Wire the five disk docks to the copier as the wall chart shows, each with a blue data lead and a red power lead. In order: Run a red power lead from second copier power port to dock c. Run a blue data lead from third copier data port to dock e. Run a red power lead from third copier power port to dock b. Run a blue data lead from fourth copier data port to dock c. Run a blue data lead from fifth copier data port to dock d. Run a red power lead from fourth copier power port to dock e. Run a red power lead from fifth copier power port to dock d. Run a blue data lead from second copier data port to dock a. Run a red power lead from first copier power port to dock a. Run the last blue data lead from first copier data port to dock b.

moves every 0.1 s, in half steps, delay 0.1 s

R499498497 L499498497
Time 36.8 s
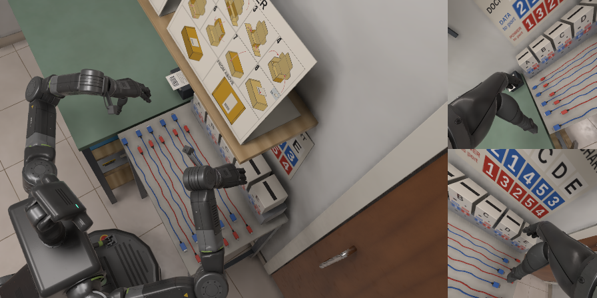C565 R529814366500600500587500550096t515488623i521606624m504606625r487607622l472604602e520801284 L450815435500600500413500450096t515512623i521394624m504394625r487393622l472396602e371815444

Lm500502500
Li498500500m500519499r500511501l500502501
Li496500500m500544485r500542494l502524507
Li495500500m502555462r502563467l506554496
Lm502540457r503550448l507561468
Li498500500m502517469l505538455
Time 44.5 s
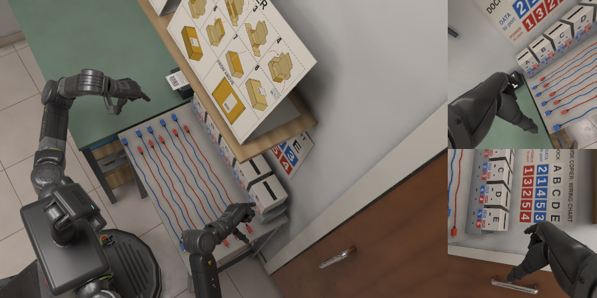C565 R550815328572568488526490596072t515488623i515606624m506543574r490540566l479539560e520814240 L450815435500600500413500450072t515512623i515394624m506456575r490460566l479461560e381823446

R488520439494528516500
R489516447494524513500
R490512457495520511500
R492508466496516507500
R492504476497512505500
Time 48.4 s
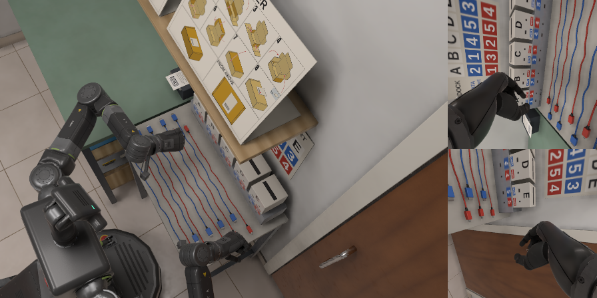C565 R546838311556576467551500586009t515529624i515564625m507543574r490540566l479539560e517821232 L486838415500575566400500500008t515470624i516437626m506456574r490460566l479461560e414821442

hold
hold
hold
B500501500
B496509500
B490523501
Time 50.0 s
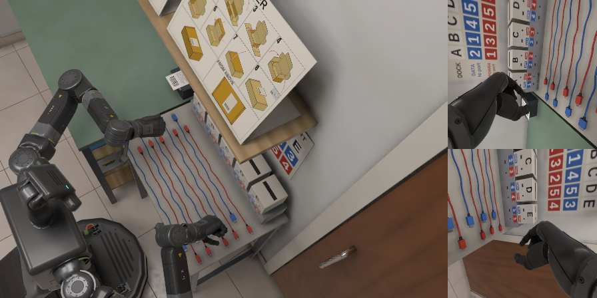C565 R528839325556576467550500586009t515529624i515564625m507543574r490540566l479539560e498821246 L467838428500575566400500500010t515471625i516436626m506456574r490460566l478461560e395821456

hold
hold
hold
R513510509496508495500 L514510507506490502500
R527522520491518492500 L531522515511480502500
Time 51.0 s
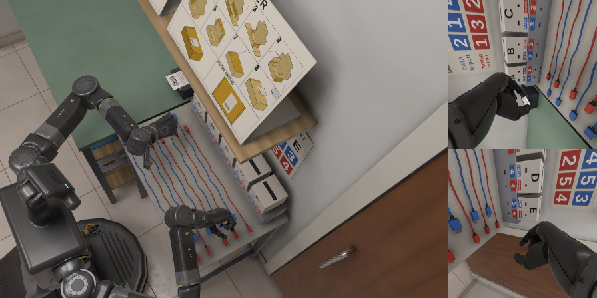C565 R539848333553566446570502571009t515529624i515564625m507543574r490540566l479539560e505826267 L479847436478565572404498473010t515471625i516436626m506456574r490460566l478461560e412824448

R549552535487534484500 L549548528519466503500
R552566534494524491500e503524572 L552564530510474499500e548524460
R553578535503514499500 L553580533501482496500
R550582533508508503500 L547586531494488494500
R543580529509506504500 L537584527493492496500
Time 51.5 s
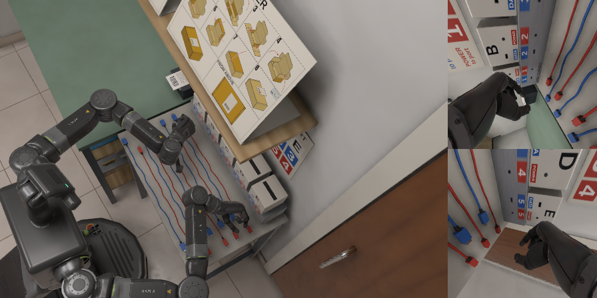C565 R552864341543559432584500554009t515529624i515564625m507543574r490540566l479539560e506833283 L491863443460559570413500451010t515471625i516436626m506456574r490460566l478461560e423831439

R532564521508504503500 L527568520493496496500
R522546514506502502500 L519550515493498496500
R512526508 L509526508
R504510501502500501500 L501510503
hold
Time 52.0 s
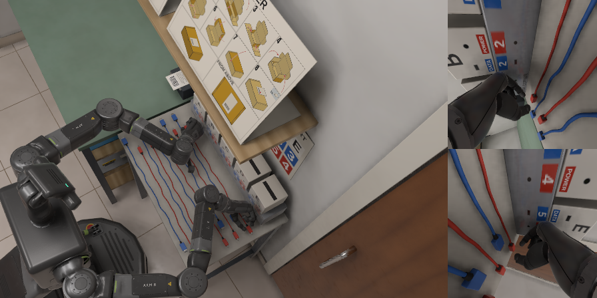C565 R558877345540563433586500551009t515529624i515564625m507543574r490540566l479539560e505838287 L497876447459563566415499448010t515471625i516436626m506456574r490460566l478461560e425837436

R498496499 L498498499
hold
hold
hold
R499496502
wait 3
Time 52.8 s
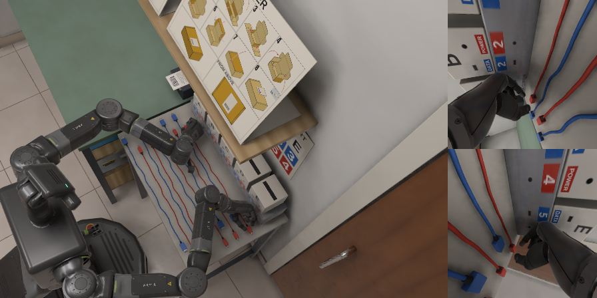C565 R558877345540563433586500551009t515529624i515564625m507543574r490540566l479539560e505838287 L497876447460563566414500448010t515471625i516436626m506456574r490460566l478461560e425837436

R500506500492498494500 L512510486509500504500
R500516500485498490500 L522522474516500508500
R500524500487500491500 L521528476513500509500
R501522498 L507520490507500504500
R498516499498500499500 L498512499
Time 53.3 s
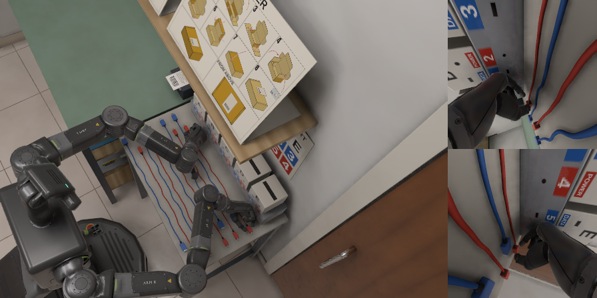C565 R559880345543556429586500552009t515529624i515564625m507543574r490540566l479539560e504840290 L501880443457556571415500448010t515471625i516436626m506456574r490460566l478461560e430839430

R497510501e501500503 L496506499
L497502498e502496501
L495500497
L489498495
L486498493
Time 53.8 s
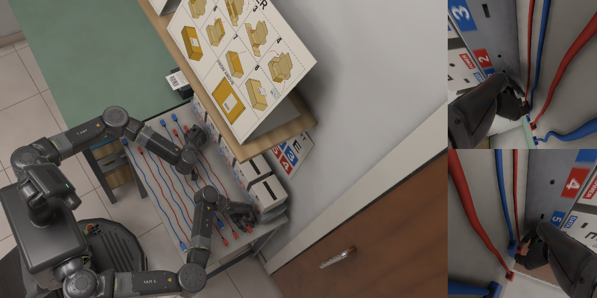C565 R559882345543556429585500552009t515529624i515564625m507543574r490540566l479539560e504840290 L500882443457556571414500448010t515471625i516436626m506456574r490460566l478461560e430839430

L492492497
L502488504
L499488516
L491496525
L486504524
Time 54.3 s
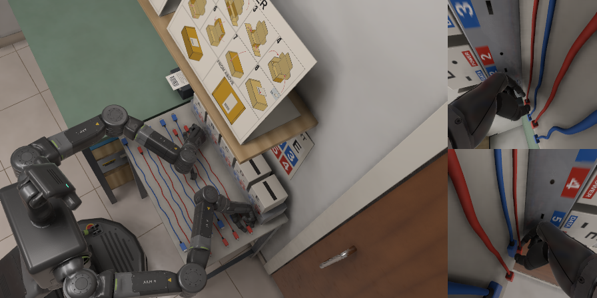C565 R559882345543556429585500552009t515529624i515564625m507543574r490540566l479539560e504840290 L499880445457556571414500448010t515471625i516436626m506456574r490460566l478461560e428838432

L491510513
hold
Rt501499500 L497502501
L497500501
R497498501
Li499500499
Lt500500499
Rt501500500
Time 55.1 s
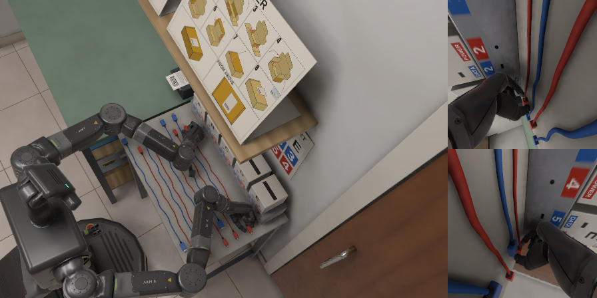C565 R559882345543556429585500552010t515529624i515564625m507543574r490540566l479539560e504840290 L498882447457556571414500448010t514471624i515436625m506456574r490460566l478461560e427839433

Ri500501500 Li500499500
hold
R497498501 Lt501498500i500501500
Lt501494499i501505499m500500497r500500497l501500498
Lt501495499i501504499l501500497
Lt501496499i501504499m500500497r500500497
Rt501505500i500496500 Lt501495499i501505499m500500497r500500497l500500497
R498500499 Lt501494498i501507498m500500497r500500497
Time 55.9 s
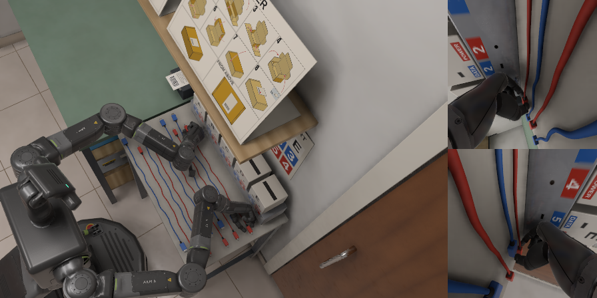C565 R559882345543556429585500552010t515529624i515565625m507543574r490540566l479539560e504840290 L498882447457556571414500448003t515466623i516439624m506456571r490460563l479461557e427839433

Rt500505500i500495500 L498498499t501493498i501508498m500500497r500500497l501499498
Rt501505500i501495500 Lt501492498i501508498m500500497r500500497l501499498
Ri501494500 Lt500497500i500504499m500500497l500499498
Rt500505500i501493500 Lt500500501i500501499m500500497r500499498l500500498
Rt501502499i501496499 Ll500499499
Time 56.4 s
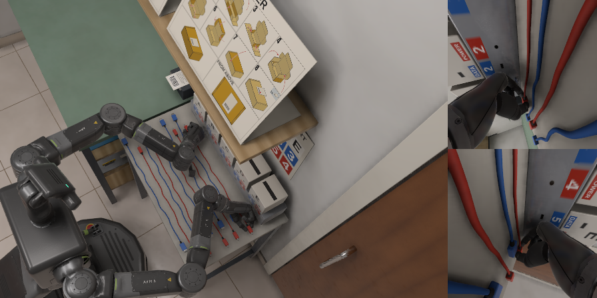C565 R559882346543556429585500552002t515535625i515561626m507543574r490540566l479539560e504840290 L498882447457556571414500448002t515465623i516441624m507456566r490460559l479460553e427839433

Rt501508497i502491496m500500498r500500498l500500499 Lt500496499i500503500r499498499
Rt501513495i502486494m500500497r500500497l501500497 Lt501496499
Rt502514495i503484494m500500497
R496490499m500500497r500500497l501501497 L498488499
R492472502t501513496m500500497r500500497l501501497 L498470496500502500500t501495499i501504499
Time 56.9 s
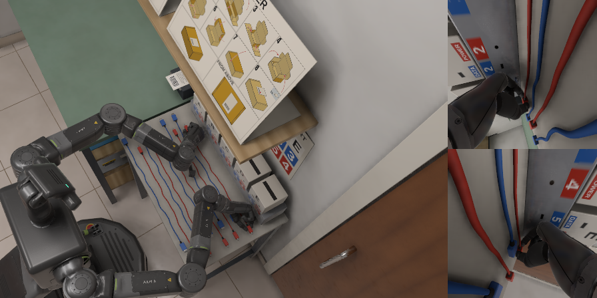C565 R559882345543556429585500552000t515537624i516559626m507543571r490540563l479539557e504840290 L498882447457556571414500448002t515465624i516441625m507456565r490458558l479459553e427839433

R486452500500492500500t501511497i502487496m500500497r500500497 L495448489500510500500i501505499
R477440499500478500500t501507498i501492498m500500497r500500497l500500498 L491438482501524498500t500495499
R469434496500466500500t501506498i501494498m500500497r500500497l500500498 L485430476500536500500e463460541
R462428496500462500500m500500497r500501498 L483428472500542500500t500495499i500506498e458456544
R457424500500462500500t501507498i501492498m500501498l500501499 L484428470498542499500t501494498i501507498
